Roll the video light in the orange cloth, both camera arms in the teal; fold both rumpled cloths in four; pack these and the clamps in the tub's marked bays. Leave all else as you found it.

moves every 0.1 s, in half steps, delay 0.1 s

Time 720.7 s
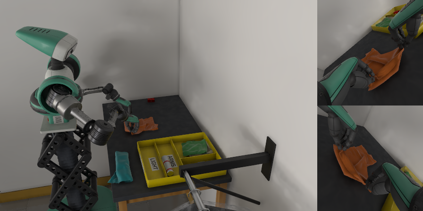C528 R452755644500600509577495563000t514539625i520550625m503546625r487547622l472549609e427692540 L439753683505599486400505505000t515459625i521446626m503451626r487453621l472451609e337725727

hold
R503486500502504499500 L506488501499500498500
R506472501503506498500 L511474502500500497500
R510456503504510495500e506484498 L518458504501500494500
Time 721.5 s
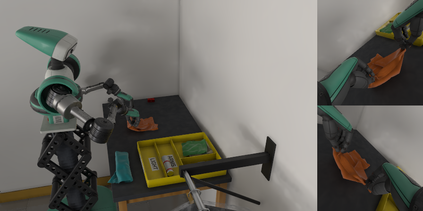C528 R455742645504599513583490555000t514539625i520550625m503546625r487547622l472549609e428689539 L443742684510598486401510504000t515459625i521446626m503451626r487453621l472451609e342725728

R521448504505512496500 L526450505501500494500
R522450506505510494500 L528450507500500493500
R522452506505508494500 L529452508500498493500
R522452506505506494500 L529452508500498493500
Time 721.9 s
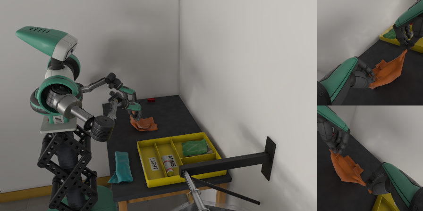C528 R459733646508598516586486549000t514539625i520550625m503546625r487547622l472549609e429686540 L448733685514598486401514503000t515459625i521446626m503451626r487453621l472451609e349725729

R525450506504504495500e511478502 L530452507500498493500
R528452507505504494500 L532450509500500493500
R530454507505504494500 L532452509500500493500
R530454507505504494500 L534452509500500493500
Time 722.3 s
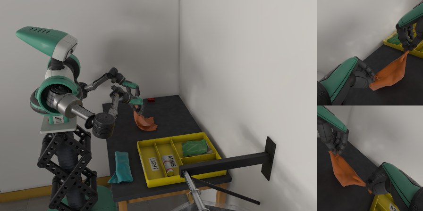C528 R465722647513597519587480545000t514539625i520550625m503546625r487547622l472549609e431683541 L455722687519597486402520503000t515459625i521446626m503451626r487453621l472451609e357725729

R532454509505504494500 L534454509500500493500
R533456508504504495500 L534454509498498491500
R535456506505504494500 L534456509498498491500
R535458506505504494500 L537456510500500493500
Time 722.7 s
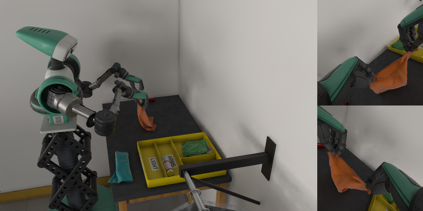C528 R471713649517596521587475542000t514539625i520550625m503546625r487547622l472549609e433681542 L463713689525596485403525502000t515459625i521446626m503451626r487453621l472451609e366723729

R536460508505504494500 L539458508501500492500
R537462510505504494500 L539460508501498492500
R539462508505504494500e510484513 L539464508500498493500
R539464508502504493500e511484514 L540464510500500493500
